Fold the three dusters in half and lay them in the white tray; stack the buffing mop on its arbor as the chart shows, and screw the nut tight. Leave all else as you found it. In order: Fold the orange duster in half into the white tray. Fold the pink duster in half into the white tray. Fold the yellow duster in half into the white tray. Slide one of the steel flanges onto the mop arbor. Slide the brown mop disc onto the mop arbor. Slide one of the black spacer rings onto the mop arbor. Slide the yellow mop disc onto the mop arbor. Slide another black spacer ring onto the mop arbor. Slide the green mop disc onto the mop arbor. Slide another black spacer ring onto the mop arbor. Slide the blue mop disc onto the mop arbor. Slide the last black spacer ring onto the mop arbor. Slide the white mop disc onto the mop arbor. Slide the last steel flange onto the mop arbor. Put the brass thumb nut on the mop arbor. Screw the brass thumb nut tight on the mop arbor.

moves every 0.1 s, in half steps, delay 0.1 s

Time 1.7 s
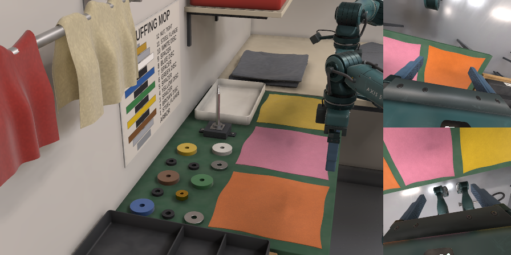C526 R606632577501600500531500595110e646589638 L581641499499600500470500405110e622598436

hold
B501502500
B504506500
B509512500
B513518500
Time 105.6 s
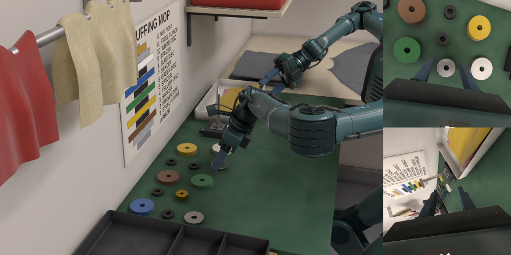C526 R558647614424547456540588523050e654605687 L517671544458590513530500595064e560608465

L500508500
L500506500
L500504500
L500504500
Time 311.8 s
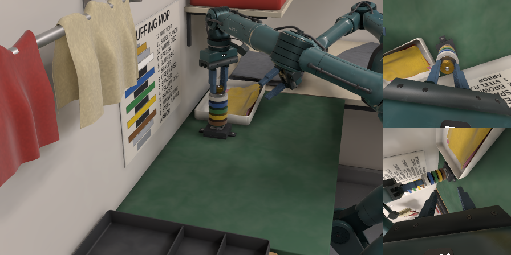C526 R558648614424547456540588523050e654605687 L520638594499600500417499444030e560588531

L502500500500576498500
L502500500500578498500
L502500500500578498500
L502500500500578498500
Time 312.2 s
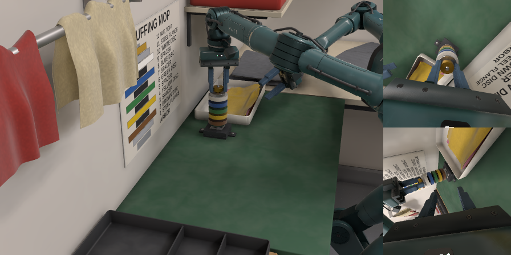C526 R558647614424547456540588523050e654605687 L520638594499600500400499499030e560589530

L502500500500572498500e500500500
L502500500500544498500
L502500500500516498500
hold
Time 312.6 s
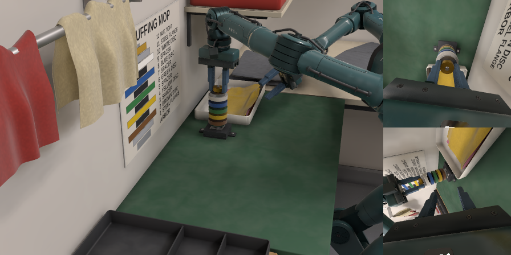C526 R558647614424547456540588523050e654605687 L520638594499600500411499545030e560589530

hold
L502500500500532498500
L502500500500564498500
L502500500500576498500
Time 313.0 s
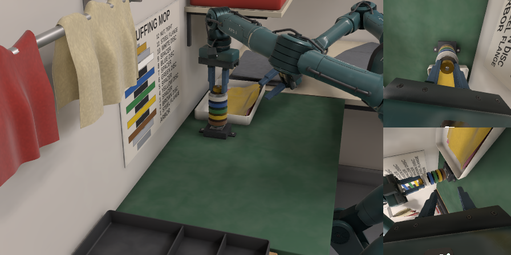C526 R558647614424547456540588523050e654605687 L520638594499600500416499554030e559590530

L502500500500578498500e500502502
L500500500500578498500
L500500500498578498500
L500500500498578500500
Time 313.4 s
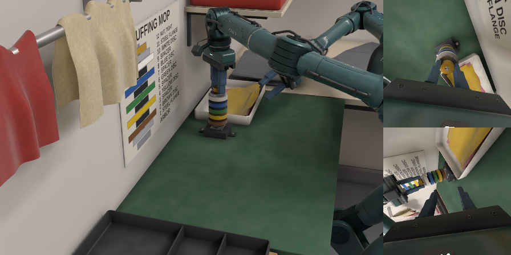C526 R558647614424547456540588523050e654605687 L520638594500600500459499591030e559591530

L502500498500578500500
L500500498500576500500e498500498
L500500500500576500500
L500500500500578500500
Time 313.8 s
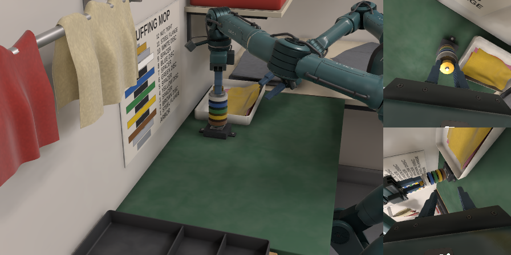C526 R558647614424547456540588523050e654605687 L521638594500600500516500599030e559592530

L500500500500572500500
L500500500500546500500e502494500
hold
hold
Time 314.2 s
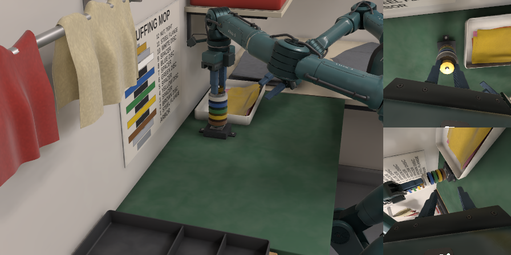C526 R558647614424547456540588523050e654605687 L521638594500600500560500580030e559592530

hold
L500500500500500500514
hold
hold
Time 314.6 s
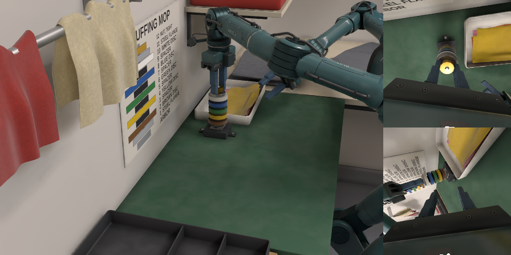C526 R558647614424547456540588523050e654605687 L521638594500600500561500579036e559592530

hold
L500500500
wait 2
L500500500500458500500
L500500500500418500500
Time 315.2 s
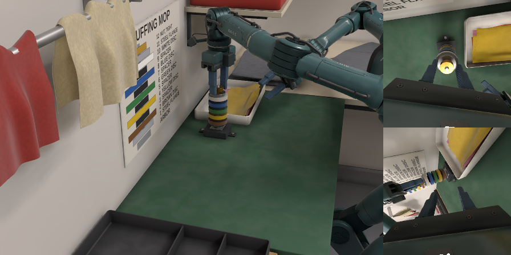C526 R558647614424547456540588523050e654605687 L521638594500600500558500581044e559592530

L500500500500402500500
L500500500500400500500
L500500500500400500500e501492504
L500500500498400500500
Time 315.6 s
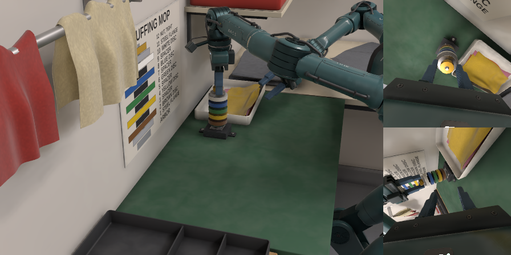C526 R558647614424547456540588523050e654605687 L521638594500600500489500599044e559592530

L500500500500400500500
L500500500500402500500e502494500
L500500498500402500500
L500498500500400500500
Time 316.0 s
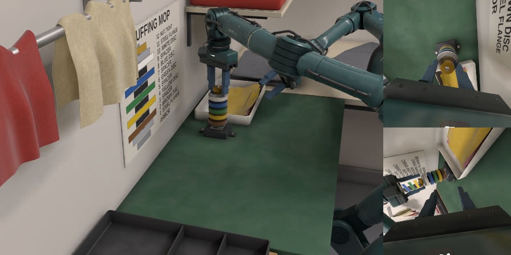C526 R558647614424547456540588523050e654605687 L520638594500600500424500565044e559591530

L500500500500400500500e504492503
L500502500500400500500
L500500500500400500500
L500500500500400500500
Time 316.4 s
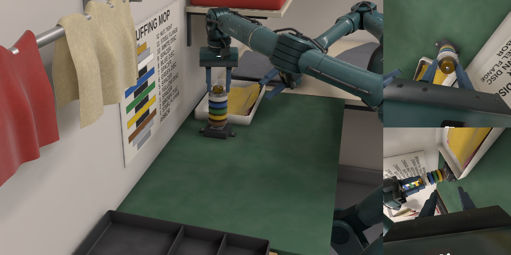C526 R558647614424547456540588523050e654606687 L521638594500600500400500496044e560589530

L500500500500402500500e504490503
L500500500498400500500
L500498500500400500500
L500500500500400500500
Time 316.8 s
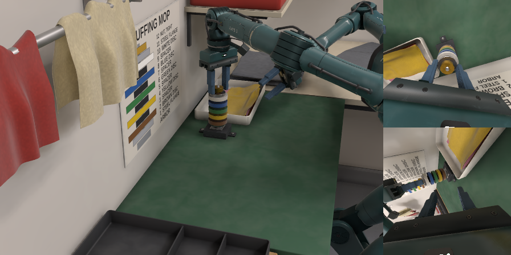C526 R558647614424547456540588523050e654606687 L521638594500600500429500429044e560588531

L500500498500400500500e502490500
L500500500500400500500
L500500500500400500500
L500500500500400500500e504492503
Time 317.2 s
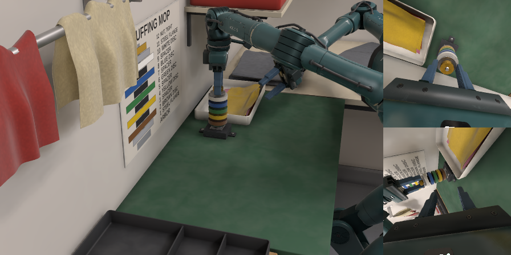C526 R558647614424547456540588523050e654605687 L521638594500600500496500400044e561586531

L500500500500400500500
L500500500500400500500
L500500500500400500500e506490503
L498500500500400502500
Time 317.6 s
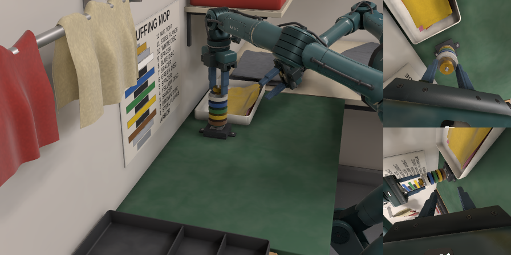C526 R558647614424547456540588523050e654605687 L521638594500600500565500424044e561585531

L500498500500400502500
L500500500500408500500
L500500500500442500500
hold
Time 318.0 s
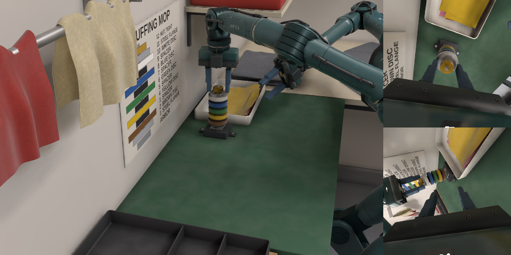C526 R558647614424547456540588523050e654605687 L520638594500600500599500484044e562584532

hold
hold
L500500500500500500460
L500500500500500500460
L500500500500500500460
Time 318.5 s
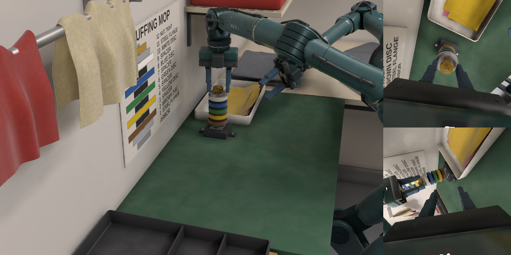C526 R558647614424547456540588523050e654605687 L521638594500600500599500487040e562584532

L500500500500500500465
hold
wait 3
L500500500500530500500e502498502
L500500500500558500500
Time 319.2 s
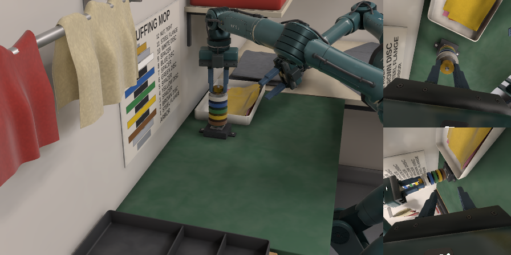C526 R558647614424547456540588523050e654605687 L521638594500600500599500487030e562584532

L500500500500570500500
L500500500500570498500
L500500500500570498500e500502500
L502500500500570500500
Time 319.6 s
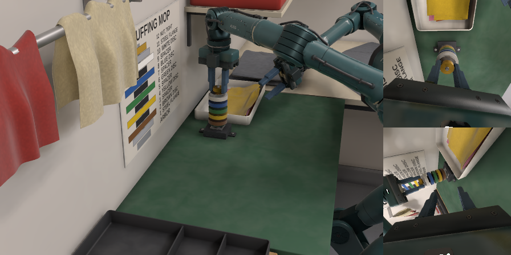C526 R558648614424547456540588523050e654606687 L520638594500600500582500443030e562585531

L502500500500570500500
L500500500500566498500
L500500500500542498500
L502500500500516500500
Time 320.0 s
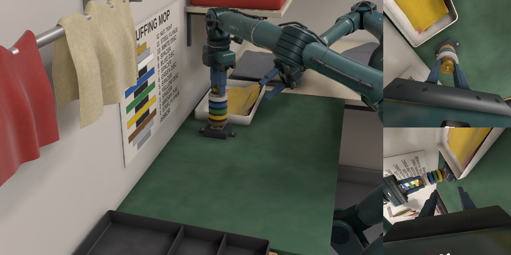C526 R558647614424547456540588523050e654605687 L520638594500600500544500410030e562585531

hold
hold
L500500500500530500500
L500500500500558500500
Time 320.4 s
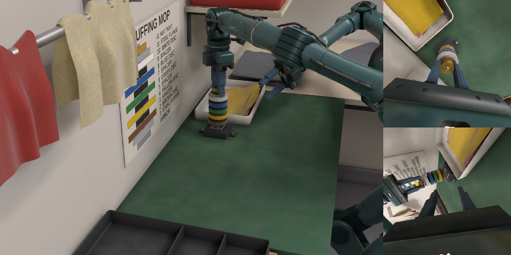C526 R558647614424547456540588523050e654605687 L520638594500600500538500408030e561586531

L500500500500570500500e500500500
L502500500500572500500
L502500500500572500500
L500500500500572498500
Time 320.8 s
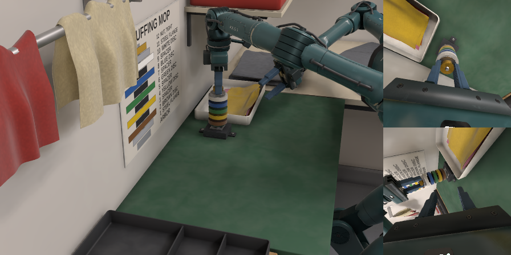C526 R558647614424547456540588523050e654605687 L520638594500600500493500400030e561586531

L500500500500572498500
L500500500500568500500e500500500
L500500500500546500500
hold
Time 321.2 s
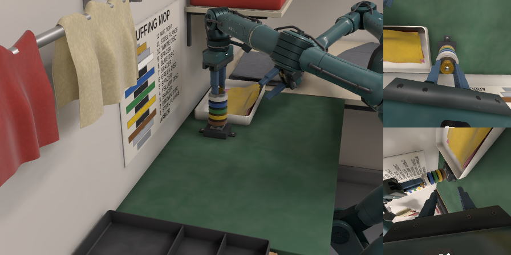C526 R558647614424547456540588523050e654605687 L520638594500600500446500416031e561588531

hold
hold
L502500500500512500500
L502500500500522500500
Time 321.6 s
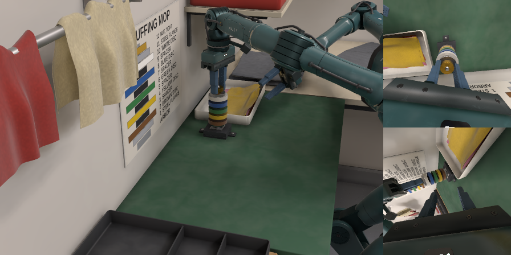C526 R558647614424547456540588523050e654605687 L520638594500600500440500420031e561588531

L500500500500528500500
L500500500500526500500
L500500500500516500500
hold
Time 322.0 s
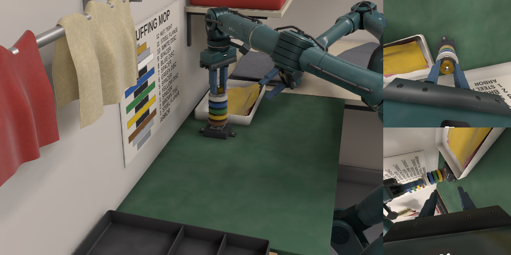C526 R558647614424547456540588523050e654605687 L521638594500600500428500430031e560588531

hold
L500500500500512500500
L500500500500522500500
L500500500500526500500
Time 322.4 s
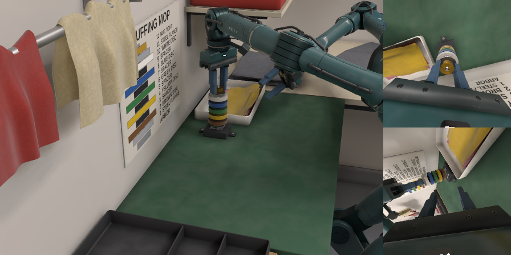C526 R558647614424547456540588523050e654605687 L521638594500600500425500434031e560588531

L500500500500524500500
hold
L502500500500506500500
hold
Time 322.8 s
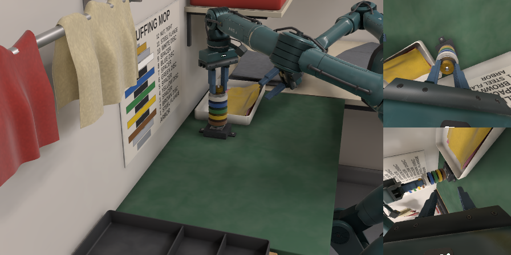C526 R558647614424547456540588523050e654605687 L520638594500600500416500446031e560589531

hold
L500500500500510500500
L500500500500520500500
L500500502500522500500
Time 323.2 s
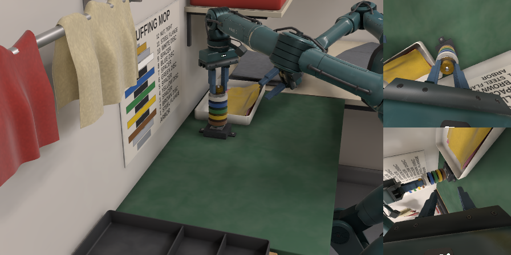C526 R558647614424547456540588523050e654605687 L521638594500600500414500449031e560589530

L500500502500524500500
L502500500500518500500
hold
hold
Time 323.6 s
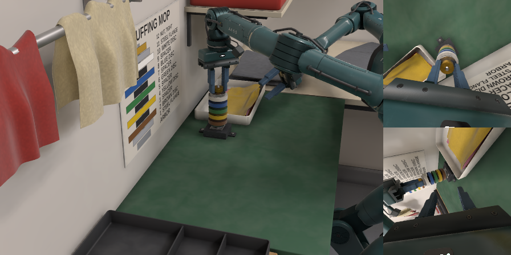C526 R558647614424547456540588523050e654605687 L520638594500600500409500460031e560589530

L502500500500514500500
L502500500500522500500e502494500
L500500500500518500500
hold
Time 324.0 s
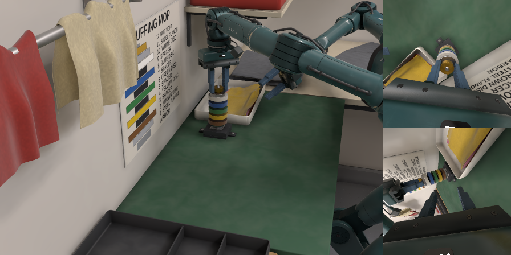C526 R558647614424547456540588523050e654605687 L520638594500600500406500466031e560589530

hold
L502500500500512500500
L502500500500522500500
L502500500500526498500
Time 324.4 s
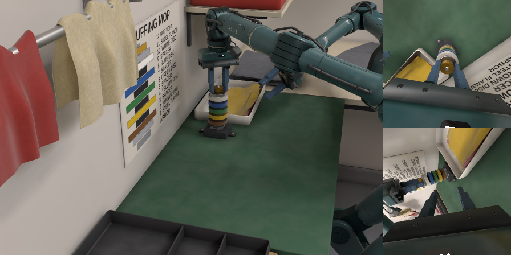C526 R558647614424547456540588523050e654605687 L520638594500600500404500471031e560588530

L502500502500526498500
L502500502500526500500
L502500500500526500500
L502500500500526500500
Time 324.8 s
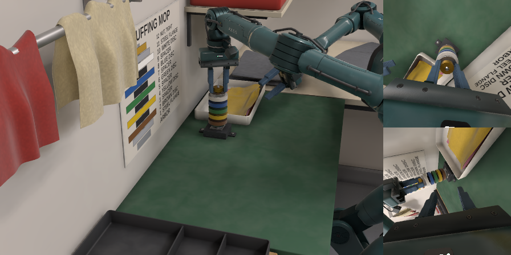C526 R557647614424547456540588523050e654605687 L520638594500600500401500489031e560589530

L502500500500524500500
L502500500500524500500
L500500500500522498500
L500500500500516498500
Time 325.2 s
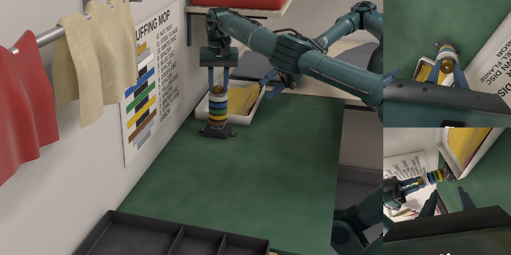C526 R558647614424547456540588523050e654605687 L521638594499600500400499506031e560590530

hold
hold
L502500500500514500500
L502500500500522500500
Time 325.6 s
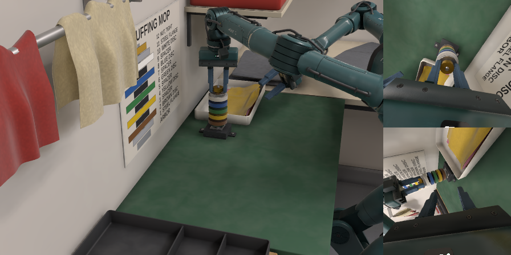C526 R558647614424547456540588523050e654605687 L520638594500600500401500512030e560590530

hold
L502500500500508500500
hold
hold
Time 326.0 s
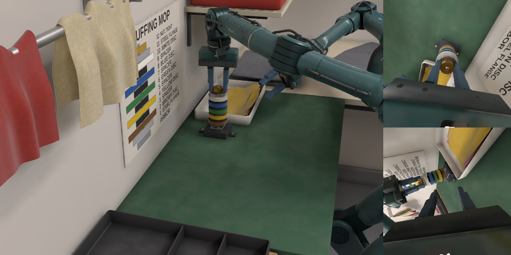C526 R558647614424547456540588523050e654605687 L520638594500600500402500520031e560590530

L500500500500504500519
hold
hold
L500500500
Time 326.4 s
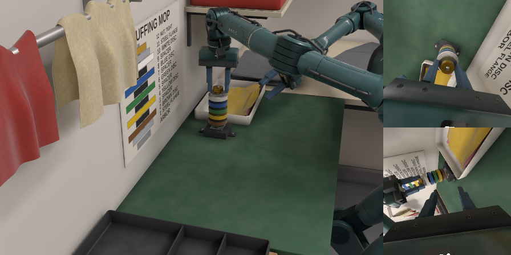C526 R558647614424547456540588523050e654605687 L521638594500600500402500521044e560590530

hold
hold
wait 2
L500484498500500500503
L498468498500500500505e510480502
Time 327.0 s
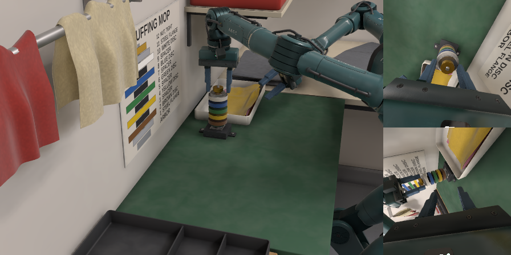C526 R558647614424547456540588523050e654605687 L521638594500600500402500522050e560590530

L499464496
L499472494500500500505
L497482483
L492486472500500500505
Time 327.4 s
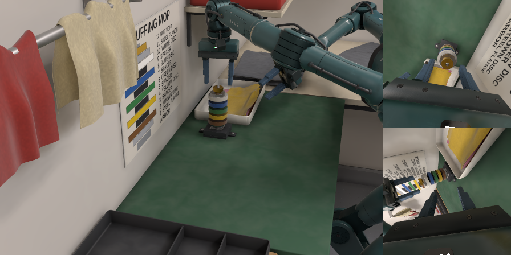C526 R558647614424547456540588523050e654605687 L520631593500600500402500522060e561587531

L492490460
L491492450500500500505
L490494444
L495496443e489488440
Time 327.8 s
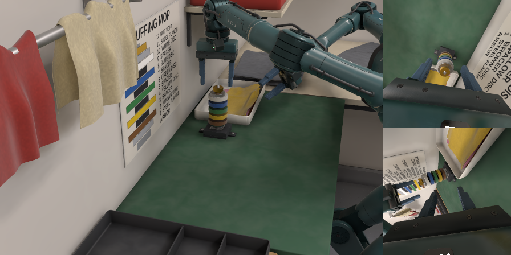C526 R558647614424547455540588523050e654605687 L518629584499600500402499522070e558585522

L503500440e492486434
L514500437500500498504
L529500432
L540500425
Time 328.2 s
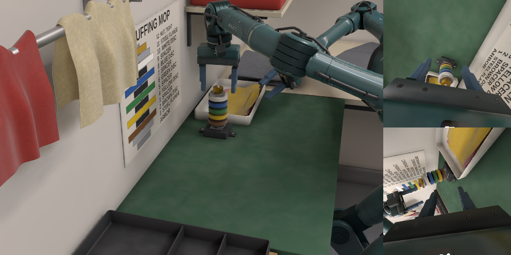C526 R558648614424547455540588523050e654605687 L520629570500600500402500522074e556582507

L548500422
L554500423498500498504e516492409
L553500431e520492420
L548500441
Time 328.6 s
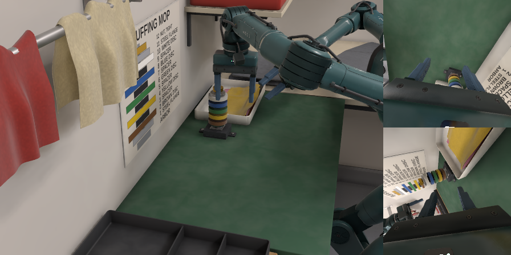C526 R558647614424547455540588523050e654605687 L531629554500600500402500522078e558581486

L535500455
L523500471
L512500488
L505500497500500500503
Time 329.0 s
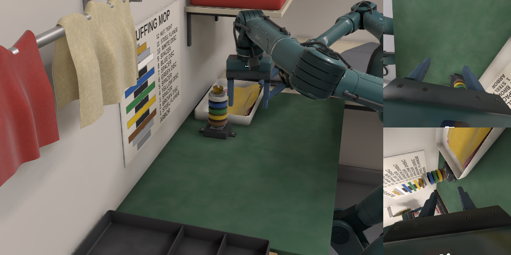C526 R558647614424547456540588523050e654605687 L537629545500600500402500522078e562581475

hold
hold
hold
R523488506505500493505
R547476511508500487510
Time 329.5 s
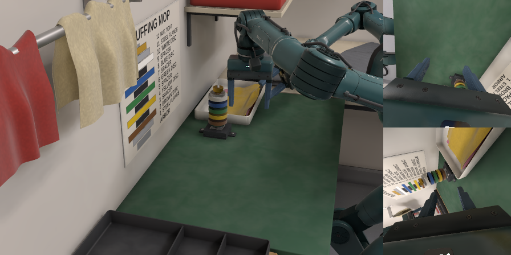C526 R558647614424547456540588523050e654605687 L538629545500600500402500522081e562581474

R555472512508500485500
R553476512509500483505
R547480509511500483500
R545480507511500483505
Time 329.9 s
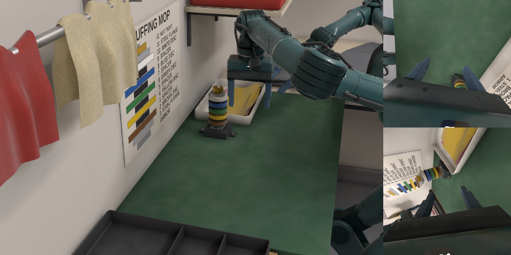C526 R568642617429557459550582528065e664602688 L538629545500600500402500522081e562581474

R539484508511500483500
R535486507509498483505
R529488507509500483500
R523490506511500483505
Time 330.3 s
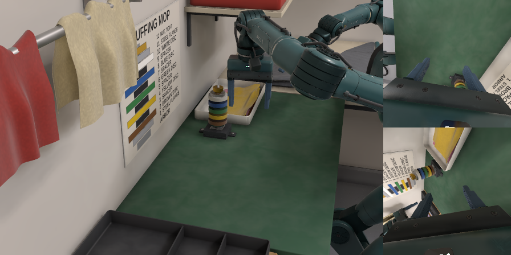C526 R577639618437568463559573534075e669601687 L538629545500600500402500522081e562581474

R516496504511500483500
R510498503508500485500
R506500501505500491500
R502500500
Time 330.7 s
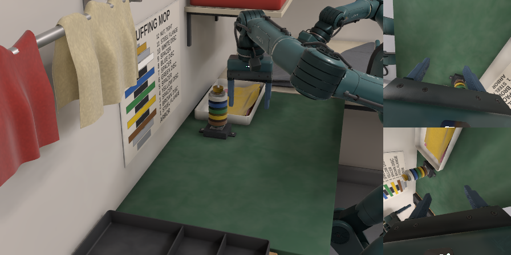C526 R581637619446578468567563539080e666598687 L538629545500600500402500522081e562581474

hold
hold
hold
hold
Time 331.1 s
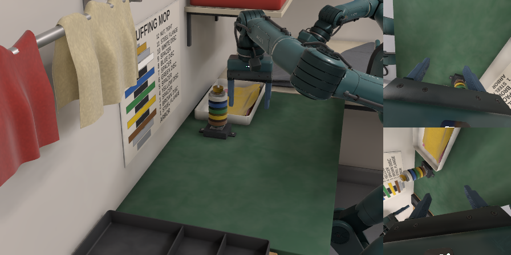C526 R581637619447579469568562540080e666597687 L538629545500600500402500522081e562581474

hold
hold
hold
hold
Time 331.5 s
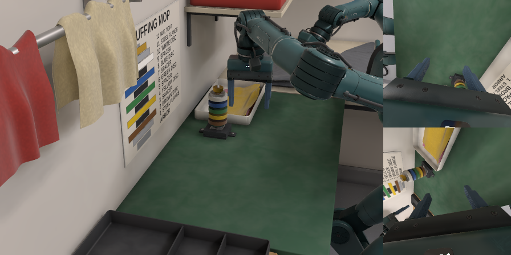C526 R581637619447579469568562540080e666597687 L538629545500600500402500522081e562581474

done
